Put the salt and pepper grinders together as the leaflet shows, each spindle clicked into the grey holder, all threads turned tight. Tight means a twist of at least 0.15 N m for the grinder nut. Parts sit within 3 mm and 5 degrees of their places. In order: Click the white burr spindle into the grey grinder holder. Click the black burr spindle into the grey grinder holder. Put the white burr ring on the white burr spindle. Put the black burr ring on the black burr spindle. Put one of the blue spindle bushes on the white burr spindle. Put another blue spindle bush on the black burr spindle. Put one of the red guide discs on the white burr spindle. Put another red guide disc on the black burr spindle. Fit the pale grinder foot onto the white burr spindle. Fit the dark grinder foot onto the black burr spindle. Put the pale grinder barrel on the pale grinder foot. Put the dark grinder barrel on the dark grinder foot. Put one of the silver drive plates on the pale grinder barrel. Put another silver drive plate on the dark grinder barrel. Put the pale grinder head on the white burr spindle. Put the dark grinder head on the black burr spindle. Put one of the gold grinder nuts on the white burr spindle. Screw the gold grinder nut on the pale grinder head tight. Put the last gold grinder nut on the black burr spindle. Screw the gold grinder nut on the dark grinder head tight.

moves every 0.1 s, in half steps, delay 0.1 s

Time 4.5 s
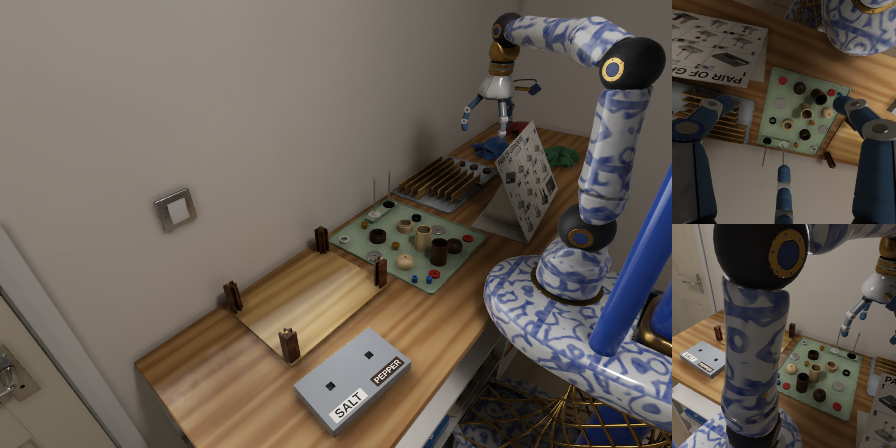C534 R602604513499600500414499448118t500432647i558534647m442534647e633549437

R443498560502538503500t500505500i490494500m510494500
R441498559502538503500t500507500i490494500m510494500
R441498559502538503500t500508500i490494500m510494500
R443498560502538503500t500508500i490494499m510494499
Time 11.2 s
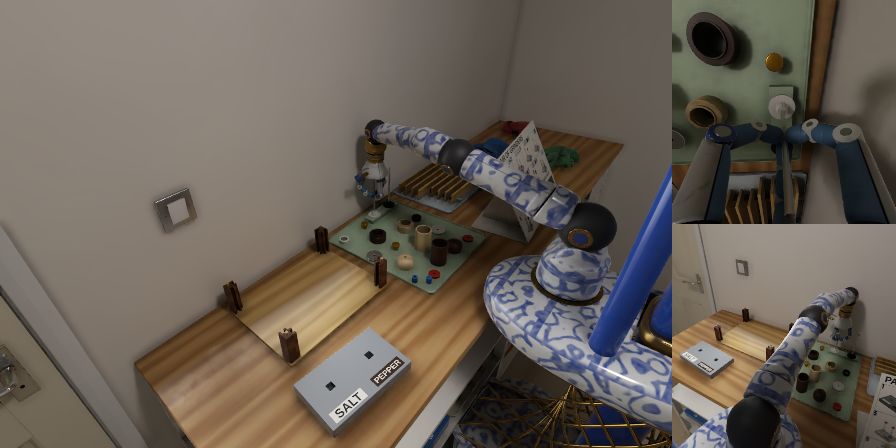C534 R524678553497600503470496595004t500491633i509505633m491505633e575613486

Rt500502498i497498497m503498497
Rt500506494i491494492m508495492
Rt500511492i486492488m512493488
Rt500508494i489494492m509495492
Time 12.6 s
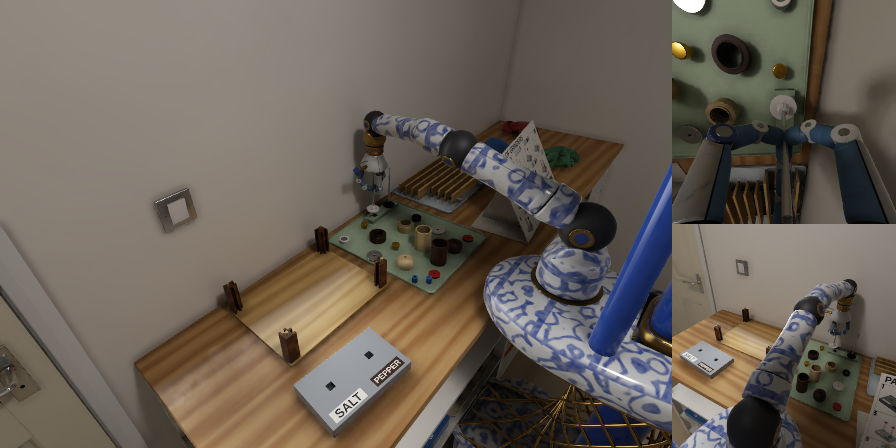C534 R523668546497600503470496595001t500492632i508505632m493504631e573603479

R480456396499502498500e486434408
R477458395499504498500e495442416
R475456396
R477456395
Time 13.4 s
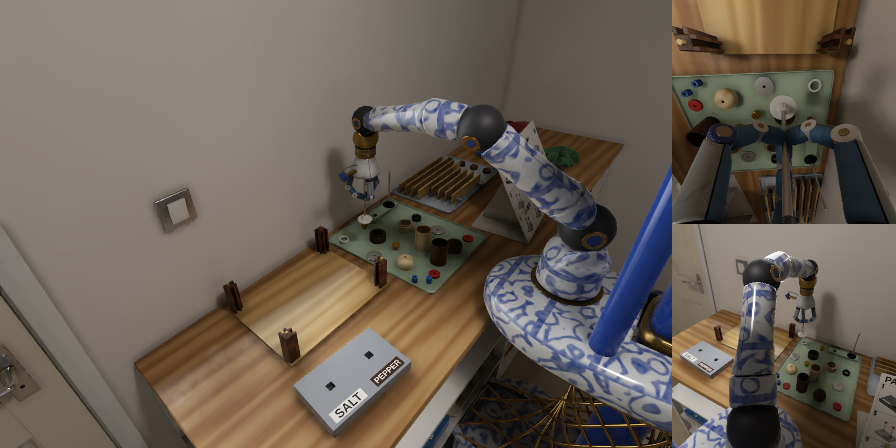C534 R513651502497600503473496596001t500492632i508505632m493504631e573577445

R476474391
R476480391499502498500
R475488389499502498500e507492442
R475494389499502498500e506496441
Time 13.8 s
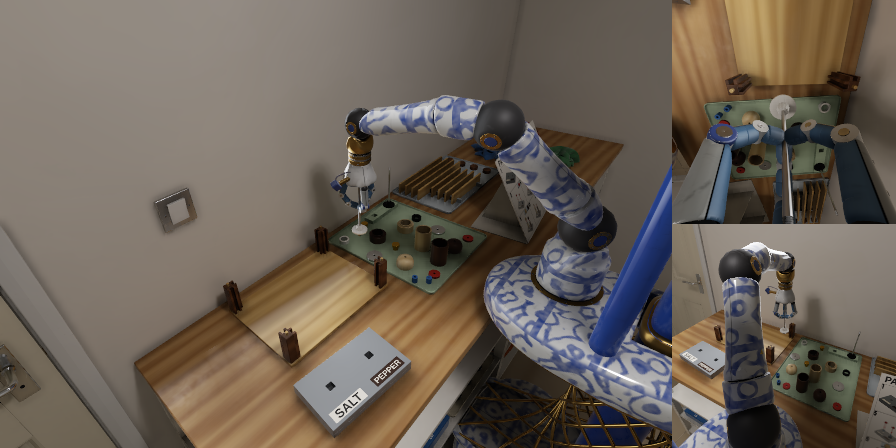C534 R509645480497600504474496596001t500492632i508505632m493504631e577572433

R475500386500502500500
R476506388500502500500
R476512391
R476518391498502501500
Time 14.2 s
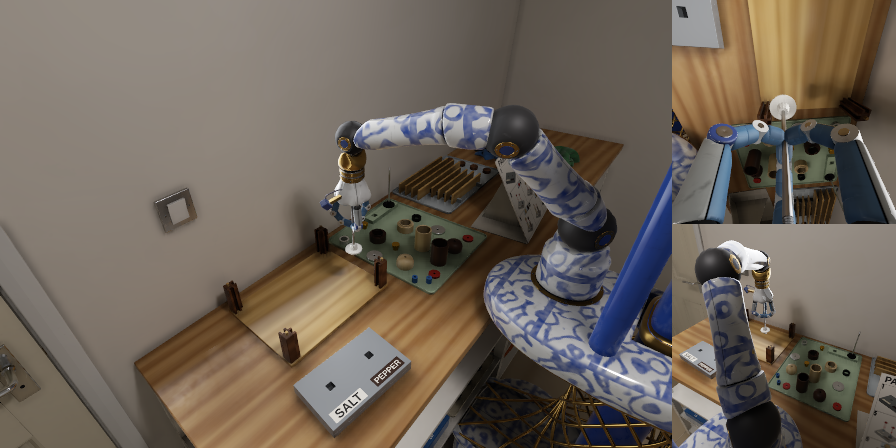C534 R503646453498600504476495597001t500492632i508505632m493504631e578572418

R477524392498504501500
R477528392
R477530392
R477530392500502500500
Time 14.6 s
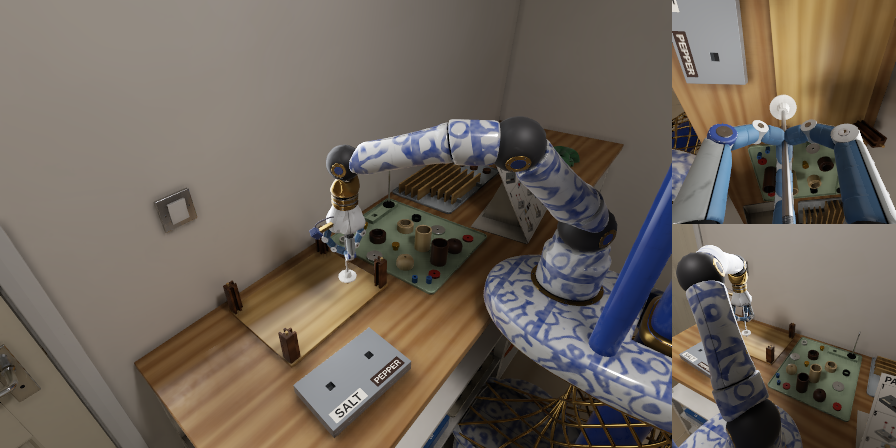C534 R499650433498600504478496597001t500492632i508505632m493504631e577574412

R477530392
R477532392e484540455
R476534394497502500500e482546456
R477534395
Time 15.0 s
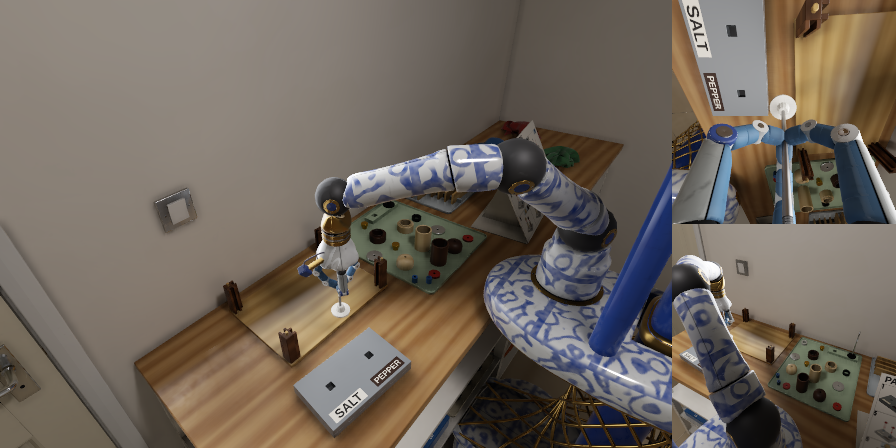C534 R494657411498600504478495598001t500492632i508505632m493504631e575581402

R478534394498502501500
R478536394
R479534406500502500500
R483530423
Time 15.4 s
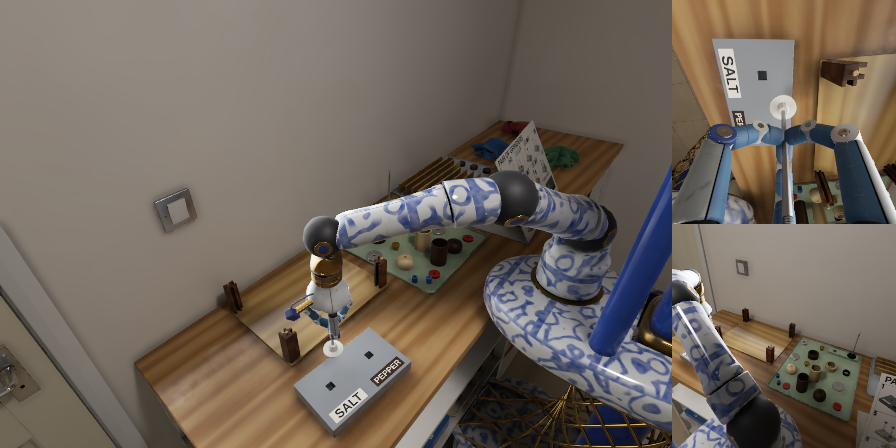C534 R489664388498600504480496598001t500492632i508505632m493504631e570592394

R489520448
R496508475
hold
R498498501498500501500
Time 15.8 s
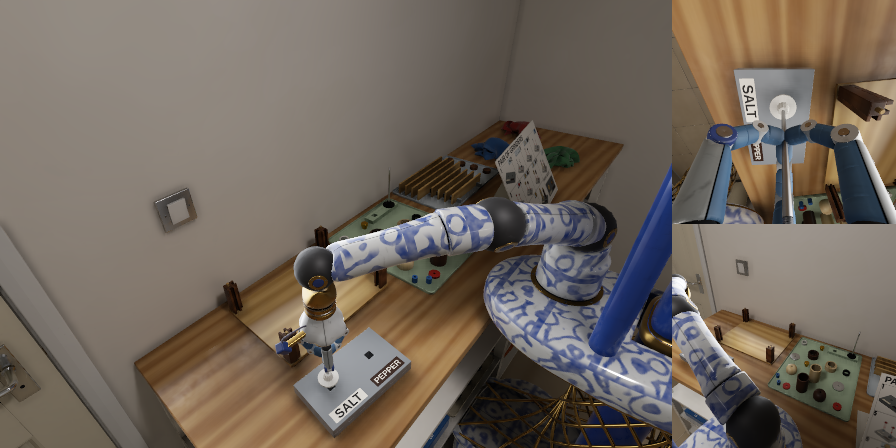C534 R487669376499600504481496598001t500492632i508505632m493504631e567601392

hold
hold
R501498502
hold
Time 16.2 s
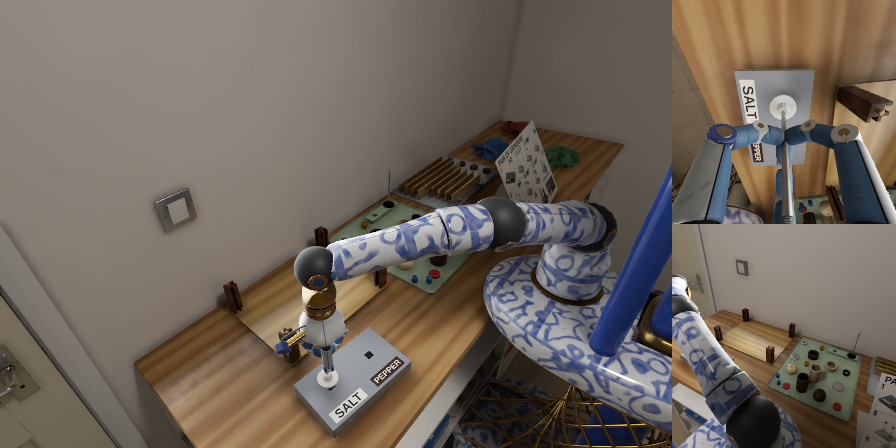C534 R487669377498600504481496598001t500492632i508505632m493504631e567601392

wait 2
R503500500t500515487i481488481m518488482
R506504501498500501500t500517485i479487478m520487479
R508508501i478487477
R506508501497500500500
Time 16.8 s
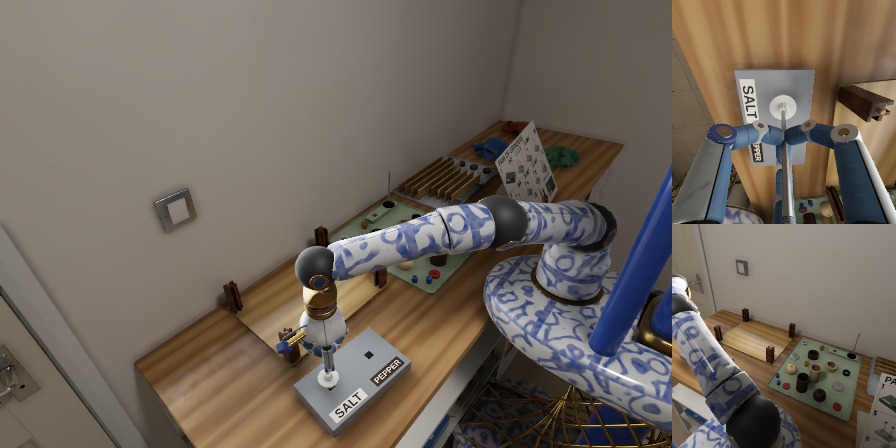C534 R487669377498600503481497598001t500492632i508505632m493504631e567600391

R501508502
R498510501
R500512500
R502512499
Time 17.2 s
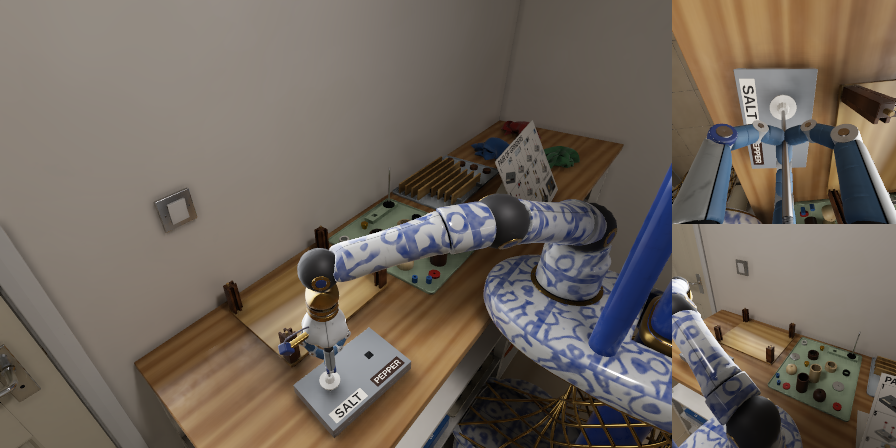C534 R488671377498600502481498598001t500492632i508505631m493504631e567600391

R500512500
R500510500
R500510500
R503510500
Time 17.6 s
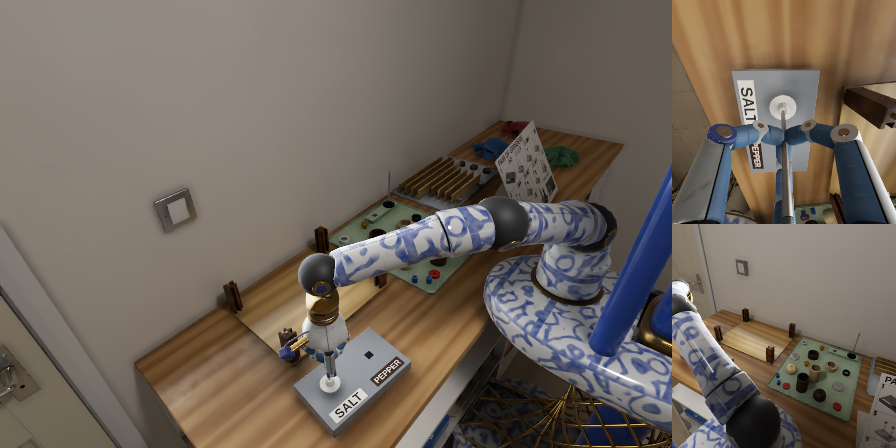C534 R487674377498600502481498598001t500492632i508505631m493504631e567601391

R501510502
R500510500
R500514500
hold
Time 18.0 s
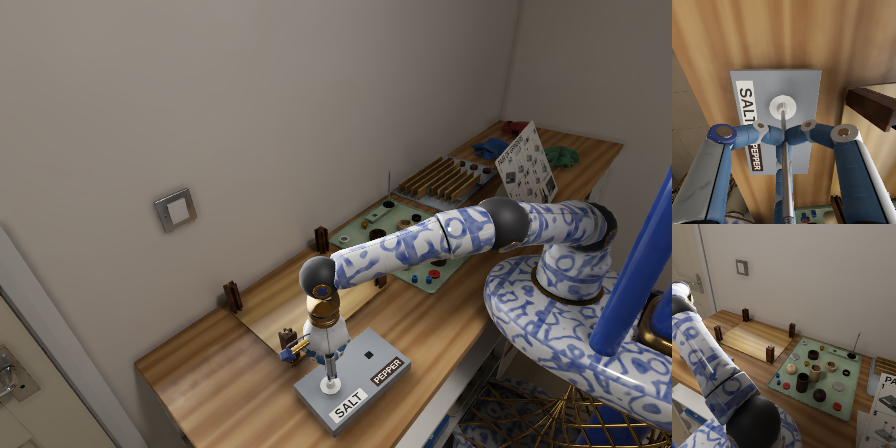C534 R488675377498600502481498598001t500492631i508505631m493504631e567601391

R500500500
hold
hold
hold
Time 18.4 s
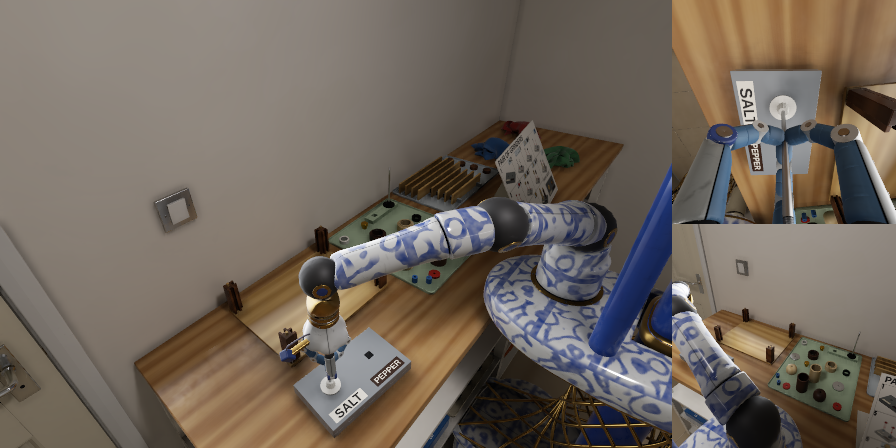C534 R488675377498600502481498598001t500492632i508505631m493504631e567601391

hold
hold
R501506502
R501514502
R500520500
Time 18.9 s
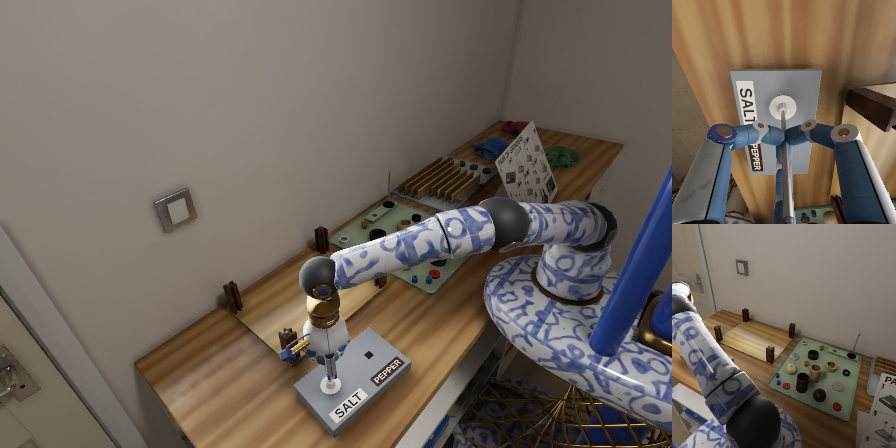C534 R488675377498600502481498598001t500492631i508505631m493504631e567601391

R500526500
R498528501t500517486i478487478m522487478
hold
hold
R501516502
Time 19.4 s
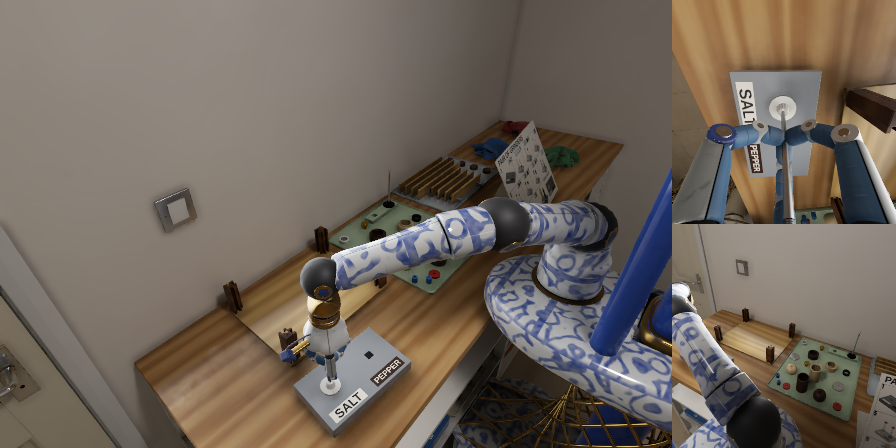C534 R488676376497600502481498598001t500492631i508505631m493504630e567601391

R501506502
R501498502
R501490502
R501490502
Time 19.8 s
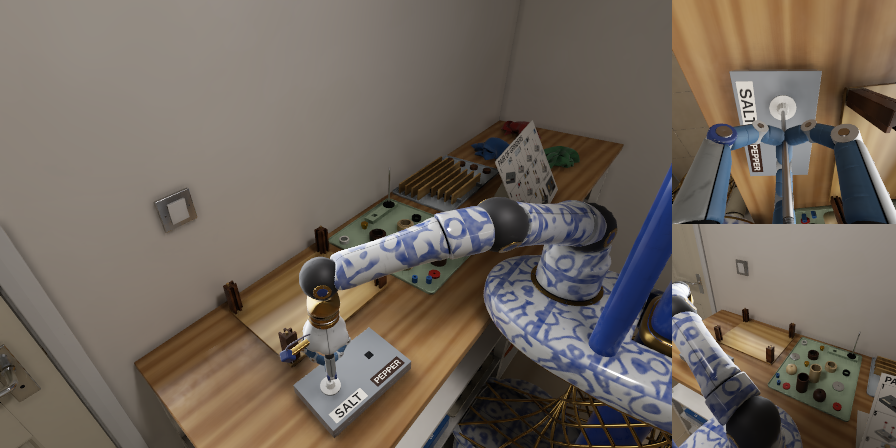C534 R488676377498600502481498598001t500492631i508505631m493504631e567601391

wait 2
R501494502t500510493i487493490m512493490
R501498502t500500499i499500500m501500500
Rt500499500i501500500m499500500
Rt500498500i502501500m498501500
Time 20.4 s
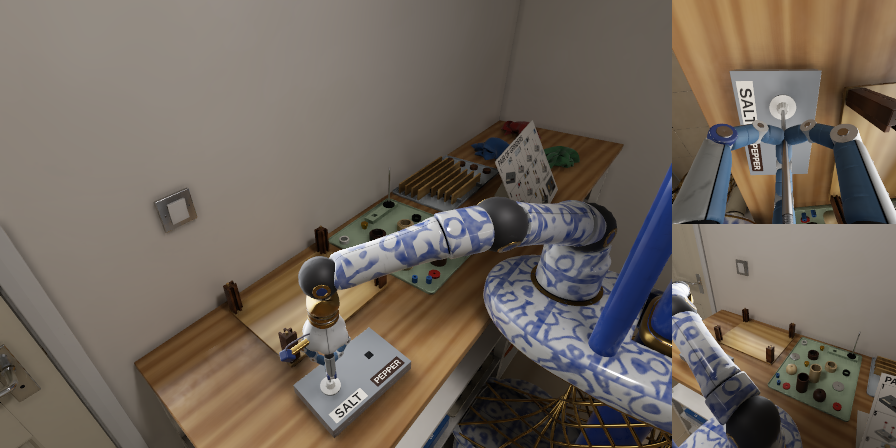C534 R488675377498600502481498598001t500492632i508504632m493504632e567601391

Rt500498499m498501499
Rt500498499i502501499m498502499
Rt500492499i506504499m494504500
Rt500493500i506504500m494504501
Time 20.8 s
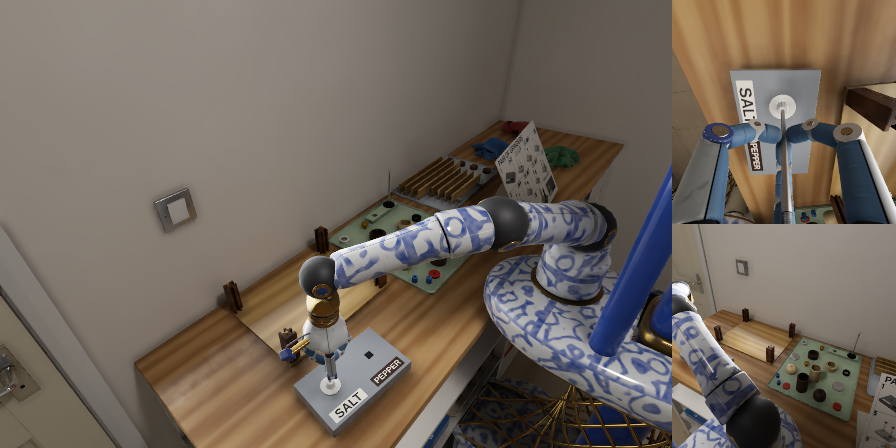C534 R488675377498600502481498598007t500488632i510506632m491505632e567601391

hold
R500498500i502501501
R500472500
R500436500
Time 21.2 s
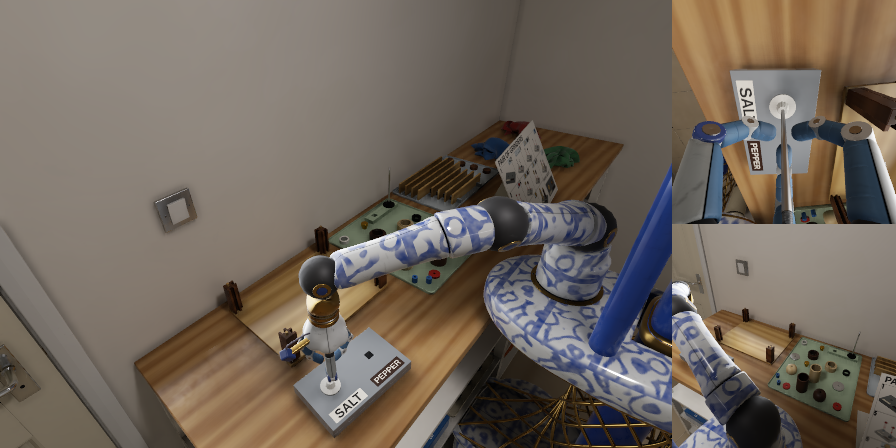C534 R488675377498600502481498598020t500482632i515509632m485509633e567601391

R504406505
R507394512
R512392526
R517396540503500500500
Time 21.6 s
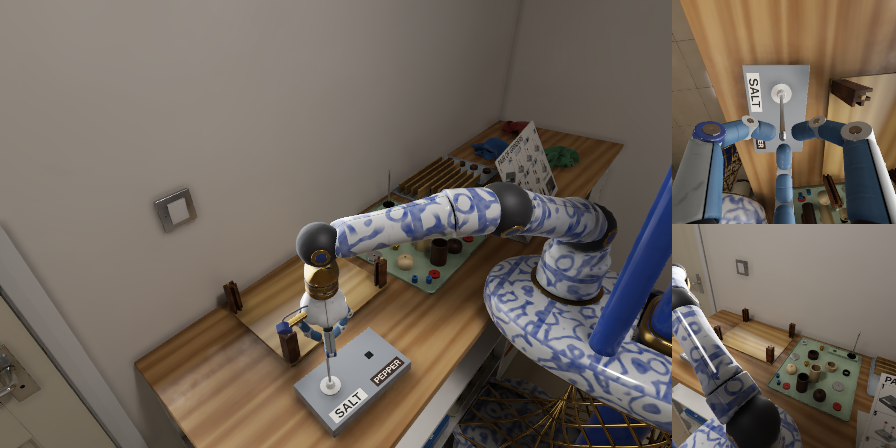C534 R489653379498600502481498598020t500482632i516509633m485509633e569593395

R527408557
R534424572
R540444587502498499500
R545462597503498500500e553434521
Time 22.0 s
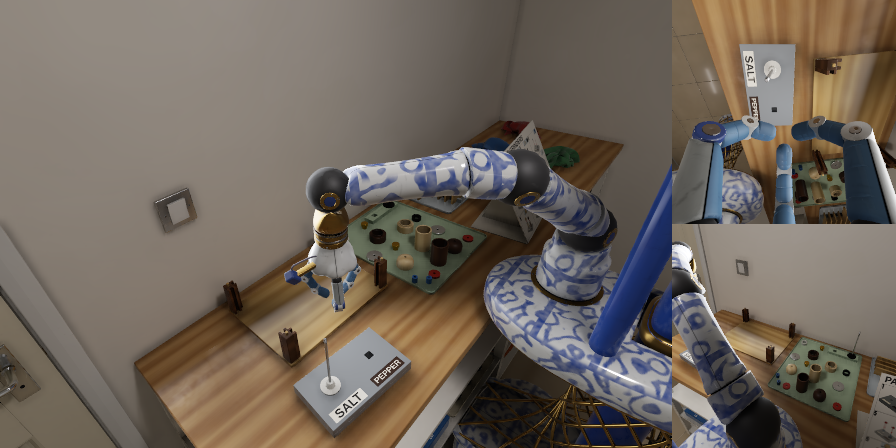C534 R495636394497600503480497598020t500482632i516509633m485509633e577579400

R548482601503498500500
R549496603503498500500
R548506604503498500500
R548510604506498501500
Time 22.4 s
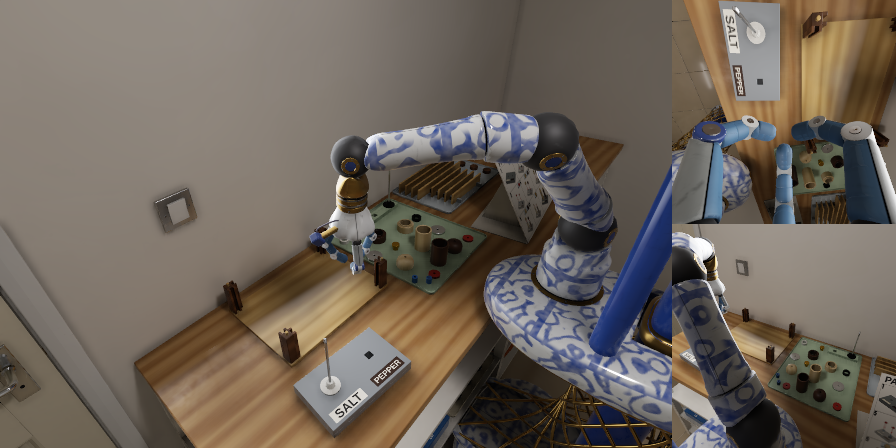C534 R504635412496600503479496598020t500482632i516509633m485509633e586569404

R548512604
R546514603503498500500
R545514604503498500500
R543514605
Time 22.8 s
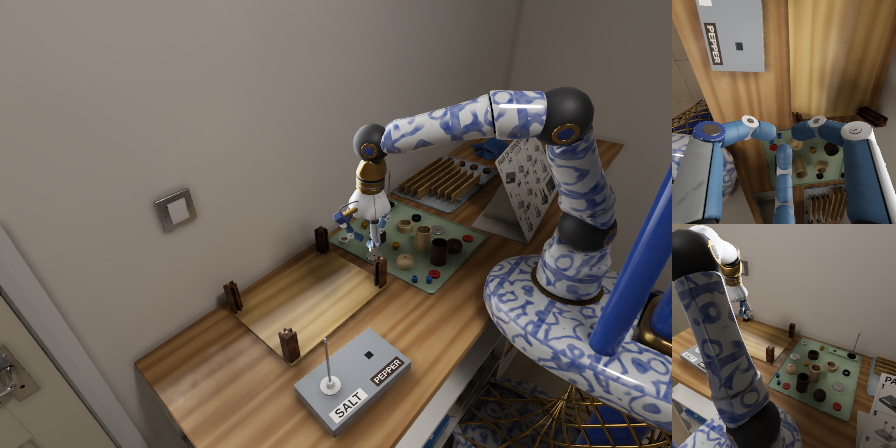C534 R515638437495600506477493597020t500482632i516509633m485509633e595560414

R542514606503498500500e513488528
R537514607503498500500
R534512607504498499500
R531512609504498502500
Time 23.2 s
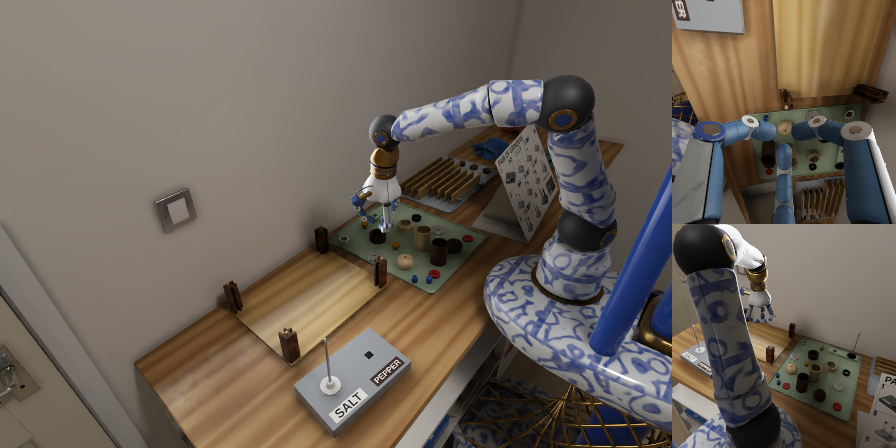C534 R523641459495600507476492597020t500482632i516509633m485509633e596558421

R530514610504498502500
R528514611
R525514611503498500500
R521514612503498500500
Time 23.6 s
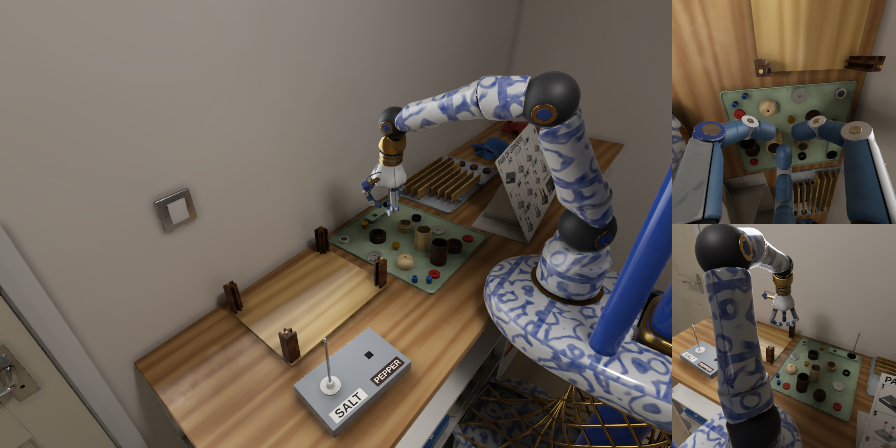C534 R528644479494599508475490596020t500482632i516509633m485509633e594559427

R518514611503498500500
R516514612503498500500e465526546
R516512612504498502500
R515512611
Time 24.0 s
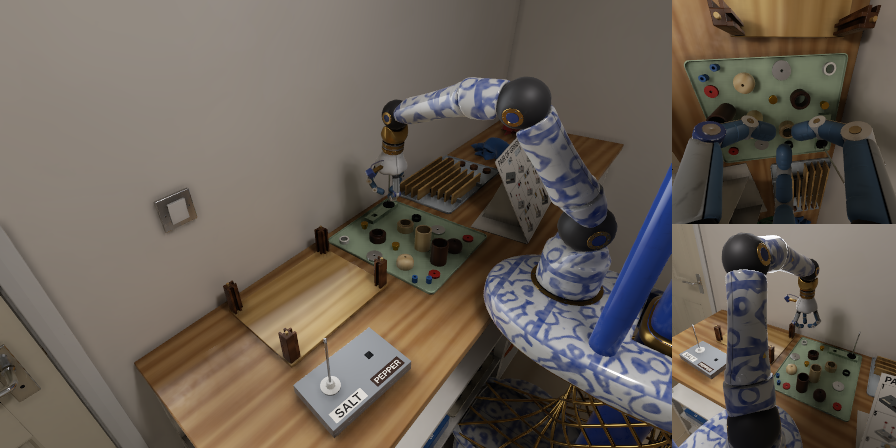C534 R531647503493599510473489596020t500482632i516509633m485509633e588563437

R515514611504498502500
R514514612
R515514614504498502500
R515514614
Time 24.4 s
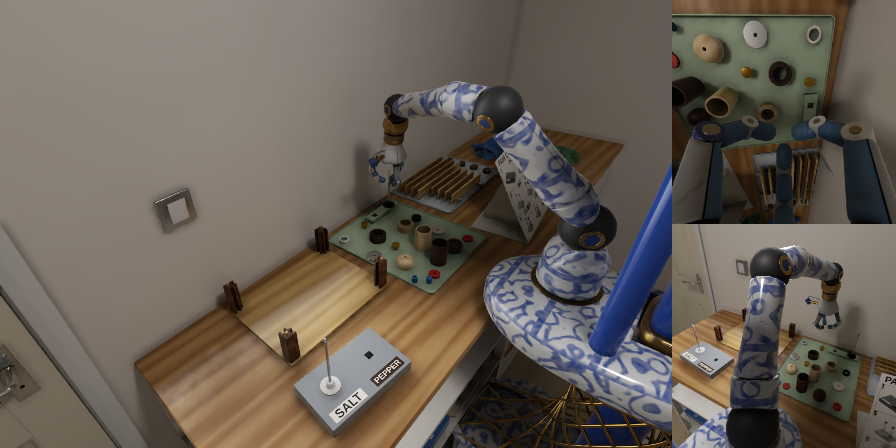C534 R535650529492599511472487595020t500482632i516509633m485509633e581573455

R515514611504498502500
R514514609
R514514612504498502500
R512514610
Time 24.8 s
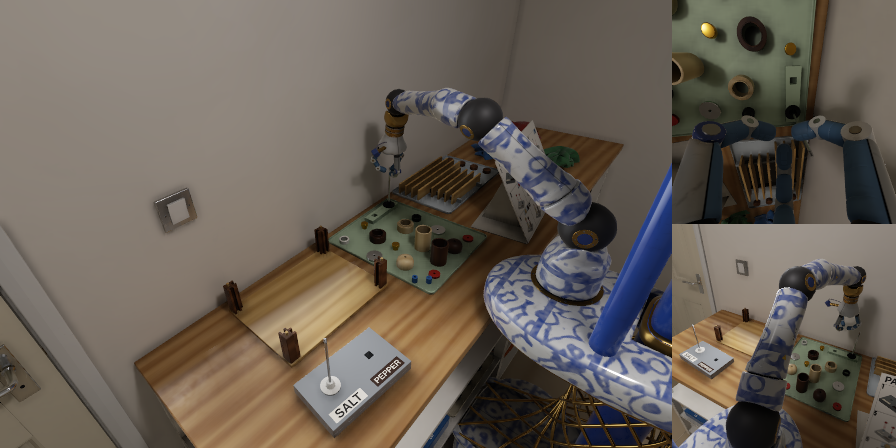C534 R537652553492599513471485595020t500482632i516509633m485509633e580585474

R512512596502498503500
R509510576502498503500
R506506548
hold
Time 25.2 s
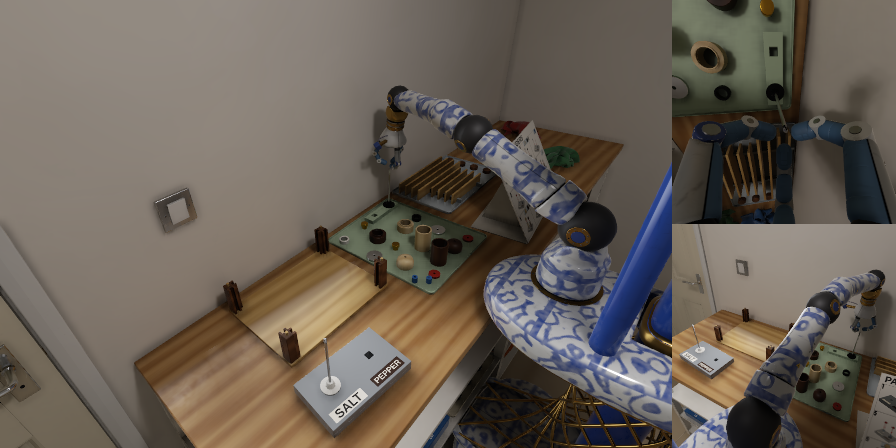C534 R540655569491599514470484594020t500482632i516509633m485509633e585601490

hold
hold
hold
hold
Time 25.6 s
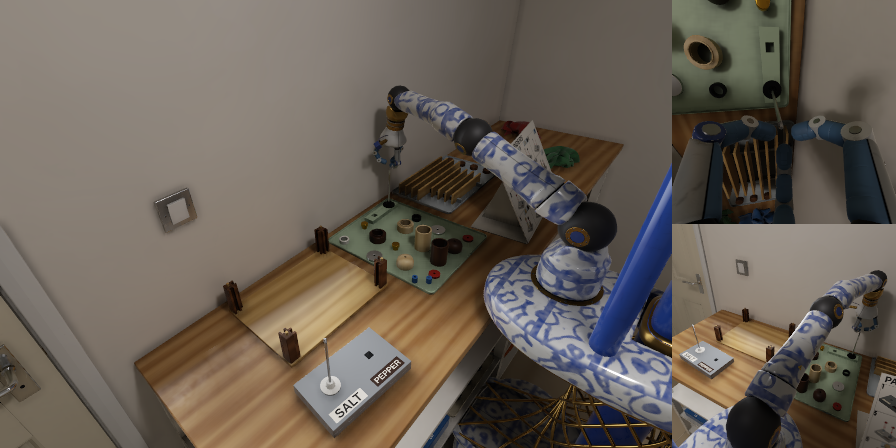C534 R540655570490599514470483594020t500482632i516509633m485509633e585601490

hold
R498518501
R498538501497500500500
R498556501495500496500
R501566502495500496500
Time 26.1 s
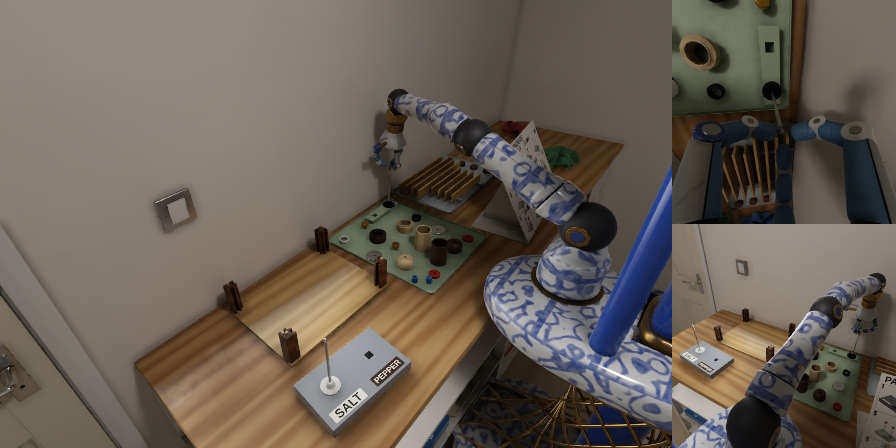C534 R539658570490599514470484594020t500482632i516509633m485509633e584603490

R500572500495500496500
R499570498496500498500
R500558500496500498500
R500544500
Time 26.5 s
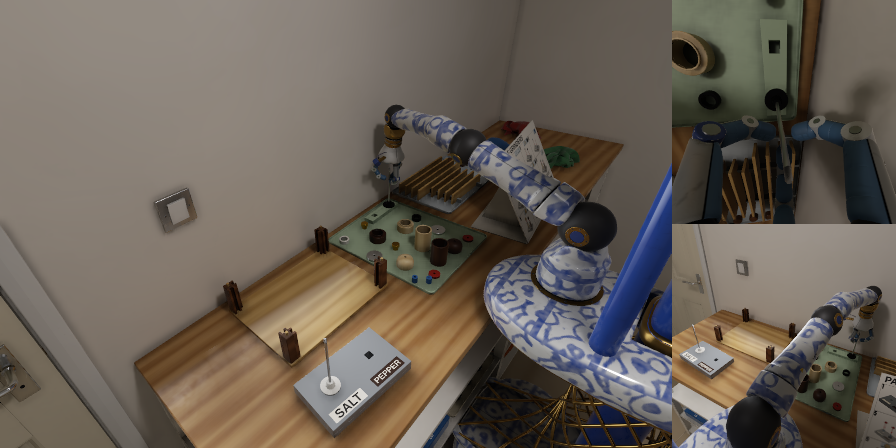C534 R539674570493599510470489595020t500482632i516509633m485509633e583612493

R500524500
hold
hold
hold
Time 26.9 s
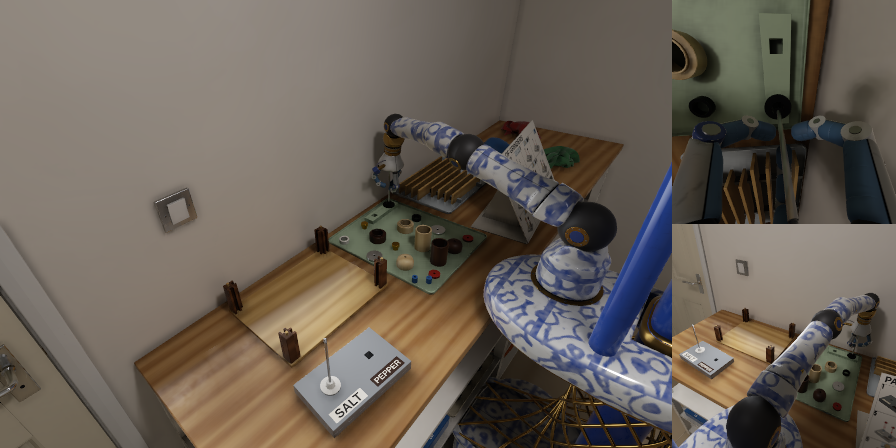C534 R539679570494599509470490595020t500482632i516509633m485509633e583613494

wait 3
R502500499t500505501i496498500m504497500
hold
R502500499t500505500i495497500m504497500
Rt500505500i495497500m505497500
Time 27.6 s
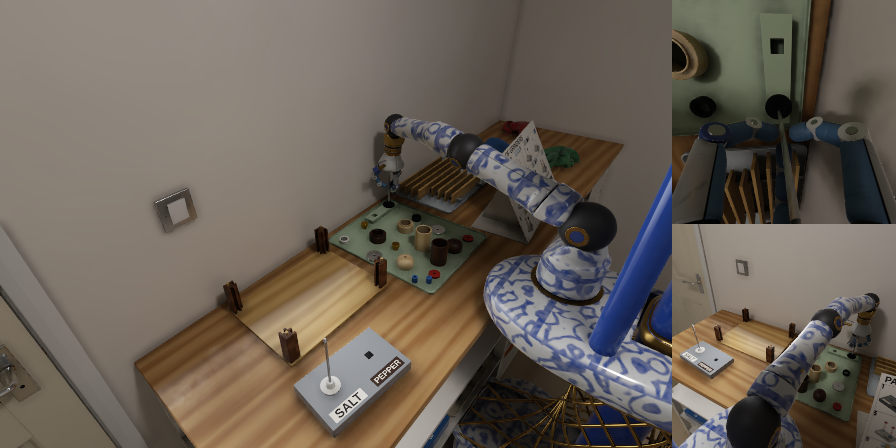C534 R539679570494599509470490595012t500486633i512507633m488506633e583612493

Rt500505500i495497500m505498500
Ri495497500m505498500
Rt500505500i495497500m505497500
Rt500502498i496498497m504498497
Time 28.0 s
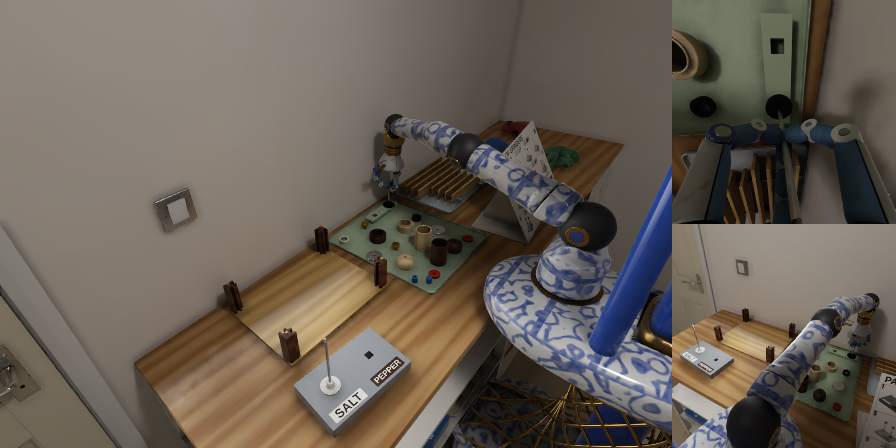C534 R539679570494599509470490595004t500490633i508505634m492505634e583612493

Rt500507494i490495491m509494491
Rt500510490i485491485m515491485
Rt500511491
hold
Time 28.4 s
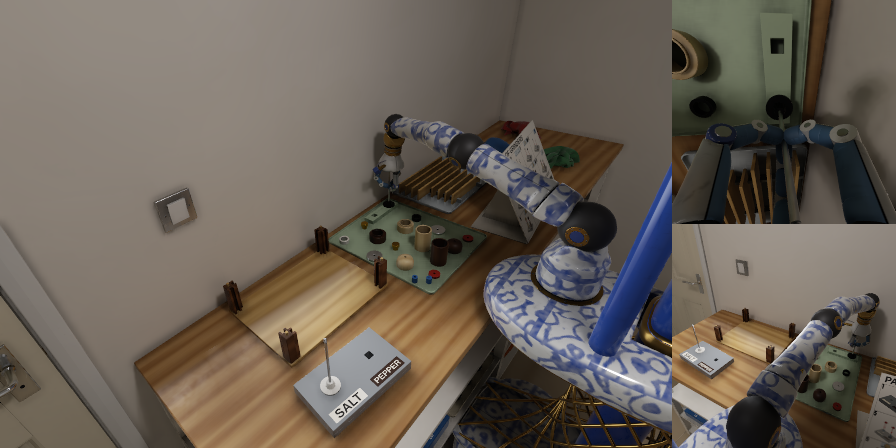C534 R539679570494599509470490595001t500491632i507504632m493504632e583612493

hold
R499470496
R496442485
R493432453e475428446
R489442421502502499500e464402415
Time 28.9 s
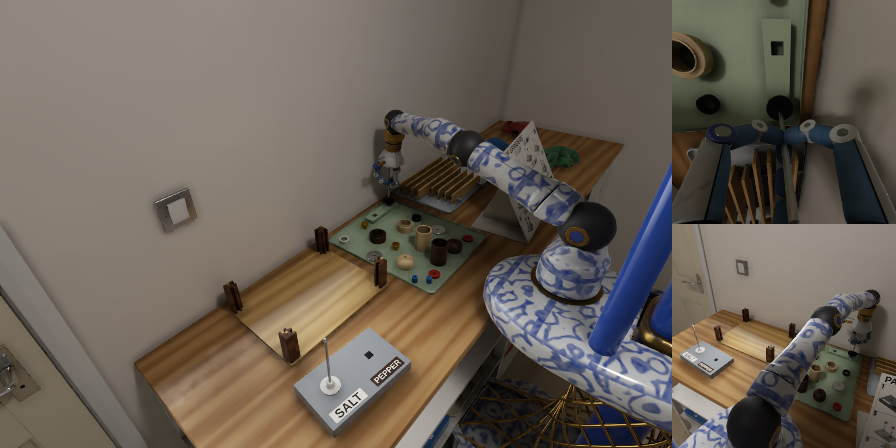C534 R539671567493599509470489595001t500491632i507504632m493504632e581604488

R483444400
R482448396499502498500
R484450398499502498500
R481452397499502498500
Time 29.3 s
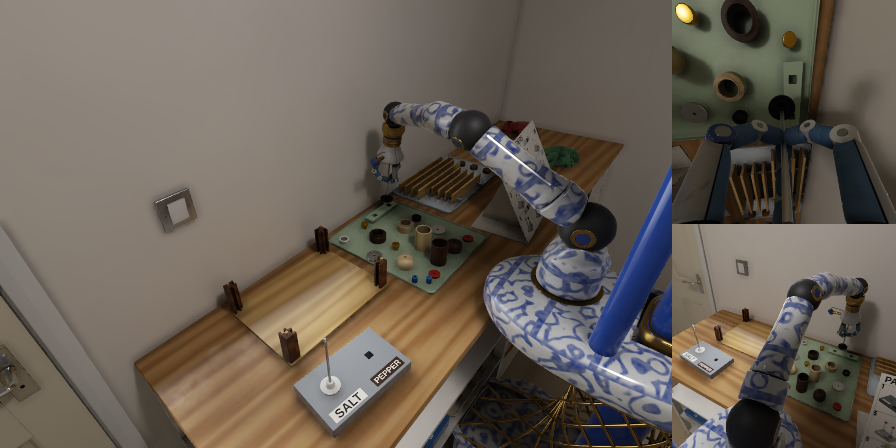C534 R536662550493599510471489595001t500491632i507504632m493504632e577589473

R482452396499502498500
R481452397
R481454397499504498500
R481456394
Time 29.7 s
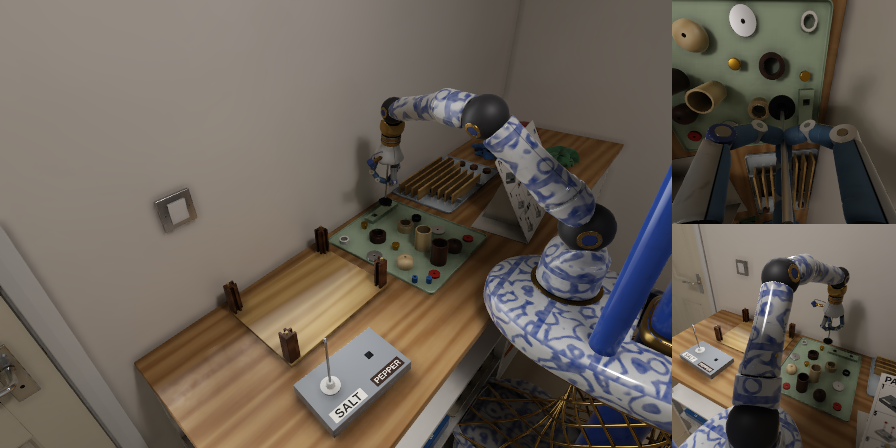C534 R532651526493599510472489595001t500491632i507504632m493504632e580573452

R481460394e521462427
R480466393499502498500e523468430
R480472390e527470435
R480478390500502500500e530474440
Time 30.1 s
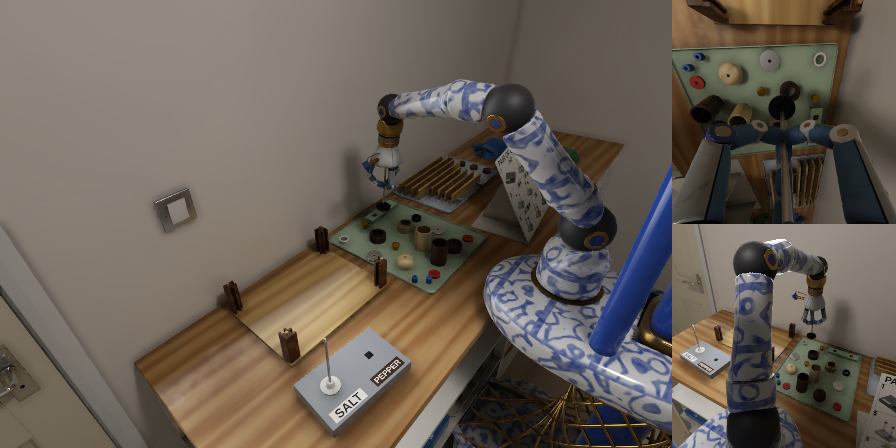C534 R528644504494599510474489596001t500491632i507504632m493504632e586565437

R479486388498502501500
R479492388
R481498387499502498500
R482504389499504498500
